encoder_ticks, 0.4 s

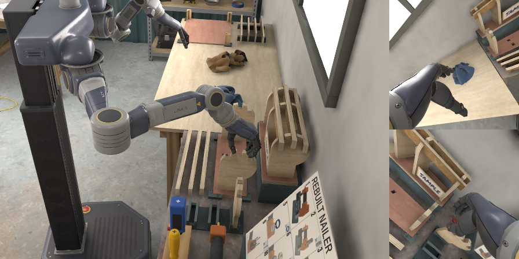R joints 67 90 -90 93 72 -56 30, 558 -326 1023, 0 0 -100, 100 3 0, 30, tips 15 24 124, 21 70 126, 4 69 125, -13 70 122, -27 72 109. L joints -104 -66 130 131 69 -107 34, 371 287 1104, 0 0 -100, -100 0 0, 96, tips 15 12 123, 21 -106 124, 4 -106 125, -13 -107 122, -28 -104 102. Torso joints 612. Base. Camera 290 -1307 1816, 10 81 -58, 99 -10 3
2806,3072,1021,3101,2873,1408,2388,30,15,24,124,21,70,126,4,69,125,-13,70,122,-27,72,109,863,1291,3532,3535,2830,832,2432,96,15,12,123,21,-106,124,4,-106,125,-13,-107,122,-28,-104,102,612,0,0,2048

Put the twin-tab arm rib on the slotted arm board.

2881,3053,996,3066,2829,1420,2434,30,15,24,124,21,70,126,4,69,125,-13,69,122,-28,72,109,864,1294,3529,3535,2827,834,2430,96,15,12,123,21,-106,124,4,-106,125,-13,-107,122,-28,-104,102,612,0,0,2048
